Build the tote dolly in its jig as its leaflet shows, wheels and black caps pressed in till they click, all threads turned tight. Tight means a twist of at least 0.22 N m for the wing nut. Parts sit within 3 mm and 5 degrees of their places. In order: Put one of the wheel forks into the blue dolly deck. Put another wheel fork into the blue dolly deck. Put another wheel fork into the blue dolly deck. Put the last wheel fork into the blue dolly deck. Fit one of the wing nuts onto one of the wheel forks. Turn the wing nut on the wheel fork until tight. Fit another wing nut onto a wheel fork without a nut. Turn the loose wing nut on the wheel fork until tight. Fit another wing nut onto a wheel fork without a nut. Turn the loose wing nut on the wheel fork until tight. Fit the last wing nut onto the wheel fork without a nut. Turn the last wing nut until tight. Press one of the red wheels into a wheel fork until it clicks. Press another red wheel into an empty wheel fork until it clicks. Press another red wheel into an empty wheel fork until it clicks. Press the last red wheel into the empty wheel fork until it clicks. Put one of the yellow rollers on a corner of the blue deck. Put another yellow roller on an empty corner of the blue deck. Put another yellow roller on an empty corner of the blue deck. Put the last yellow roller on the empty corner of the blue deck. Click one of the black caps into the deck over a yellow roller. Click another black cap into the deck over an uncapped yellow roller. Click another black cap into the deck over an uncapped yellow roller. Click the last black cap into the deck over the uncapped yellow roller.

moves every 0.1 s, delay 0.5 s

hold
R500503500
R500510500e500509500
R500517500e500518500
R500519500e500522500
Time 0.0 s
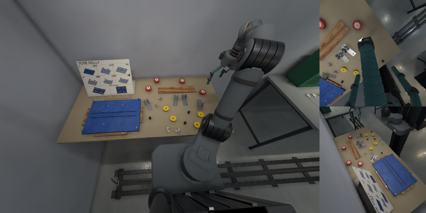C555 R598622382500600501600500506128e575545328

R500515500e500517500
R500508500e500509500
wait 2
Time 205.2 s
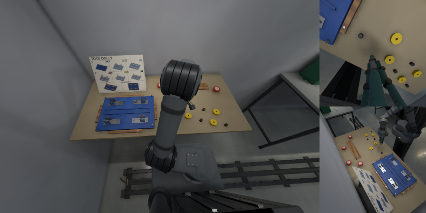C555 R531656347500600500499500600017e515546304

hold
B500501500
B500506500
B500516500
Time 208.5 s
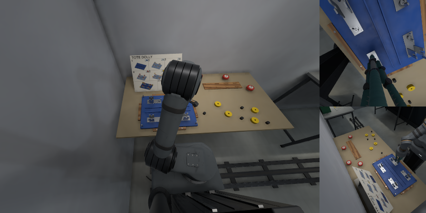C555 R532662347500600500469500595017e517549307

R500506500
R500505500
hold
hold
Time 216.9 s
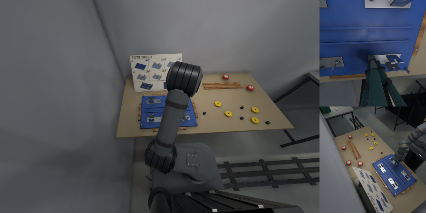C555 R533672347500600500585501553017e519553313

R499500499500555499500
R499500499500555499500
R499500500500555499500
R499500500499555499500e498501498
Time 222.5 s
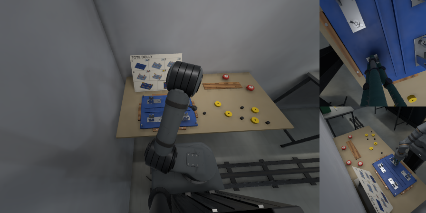C555 R533672347499600500460500591018e519553312

R500500500500553499500e499501498
R500500500500555499500
R500500500500555499500
R500500500499555499500
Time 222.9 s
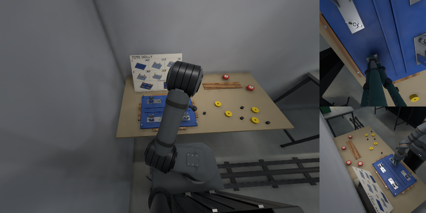C555 R533672347499600500479500598017e519552313

R500500500499555499500
R500500500500555499500e499502500
R500500500499555500500
R500500500499555500500
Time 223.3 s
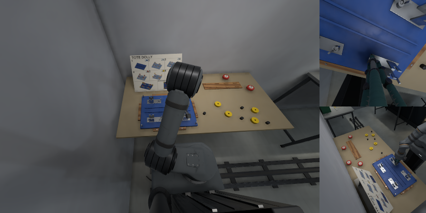C555 R533672347499600500556500583017e519553312

R500500500499555500500
R500500500499555500500
R500500500499555500500e500502500
R500500500500555500500
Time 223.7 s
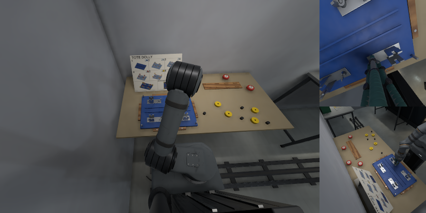C555 R533672347500600500600500504017e519553312

R500500500500555500500
R500500500500555500500
R500500500500555500500
R500500500500555500500
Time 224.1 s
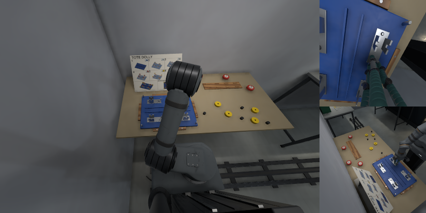C555 R532672347500600500571500429017e519553312

R500500500500556500500e500502497
R500500500500555500500
R500500500501555500500
R500500500501555500500
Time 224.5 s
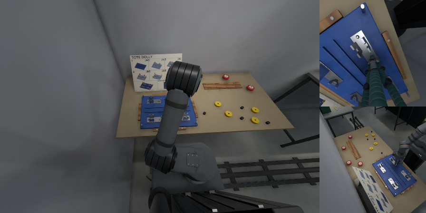C555 R532672347500600500506500400017e519553313

R499500500500554500500
R499500500500550500500
R499500500500543499524
R499500500500531499500
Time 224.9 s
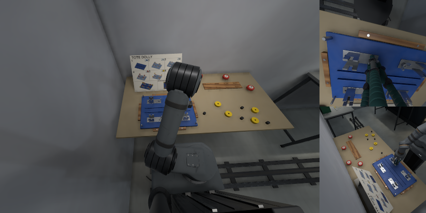C555 R533672347500600500430500429017e519553313

R499500501500520500500
R499500501500510500500
R500500500500501500500
R500500499500487500500
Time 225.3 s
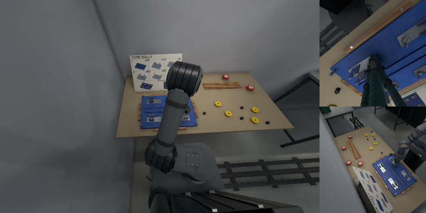C555 R533672347500600500400500499017e519553313

R500500500500473500500e499502496
R500500500500459500500
R500500499500450501500
R500500500500446501500
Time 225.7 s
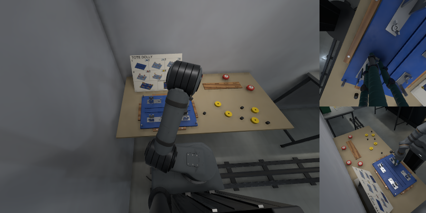C555 R533672347500600500403500524041e519553313

R500500501500445500500
R500500500500445500500
R500500499500445501500
R500500500500445501500e500501497
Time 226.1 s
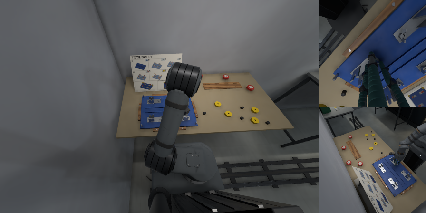C555 R533672347500600500405500468041e519553313

R500500500500445501500
R499500499500445500500
R500500500500446500500
R500500500500446501500
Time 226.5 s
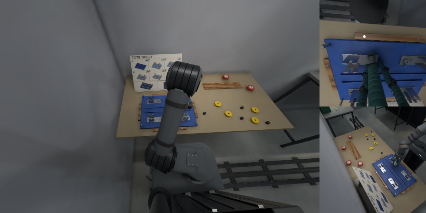C555 R533672347500600500451500413041e519553313

R500500500500445501500e501502499
R500500500500445500500
R500500499500446500500
R500500500500445501500
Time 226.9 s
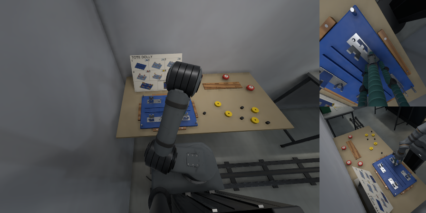C555 R532672347500600500532500405041e519553313

R500500501500445501500
R500500500500446500500
R500500499500445500500e500502499
R500500500500445500500
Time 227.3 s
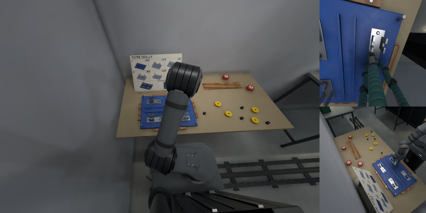C555 R532672347500600500591500459041e519553312

R500500500500446500500
R499500500500446500500
R500500500500445500500e500502499
R500500499500447500500
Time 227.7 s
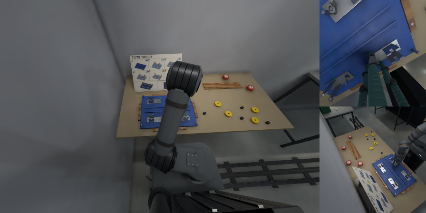C555 R532672347500600500592500539041e519553312

R500500499500451500500
R500500500500462500500
R500500501499475500460
R500500500500486500500
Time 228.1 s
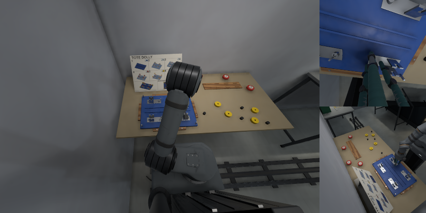C555 R532673347500600500523500597041e519553312

R500500500500493500500
R500500500500497500500
hold
R500500500
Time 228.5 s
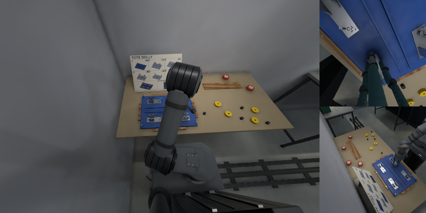C555 R532673346500600500469500595041e519553312

hold
hold
hold
hold
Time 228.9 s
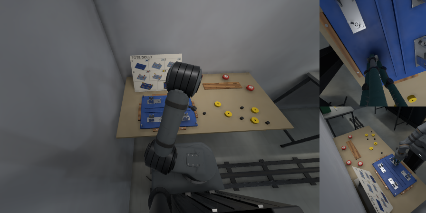C555 R532673347500600500459500591019e519553312

hold
R501500499
hold
hold
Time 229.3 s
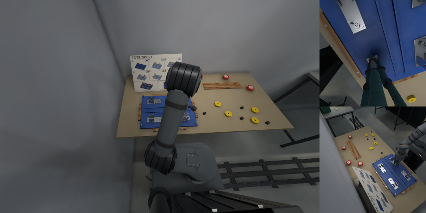C555 R532673347500600501459500591017e519553312

R501500499499520500500
R501500499499540500500
R501500499500550500500e500502498
R501500499500554500500
R501500499500556500500
R501500499500556501500
R500500499500556501500
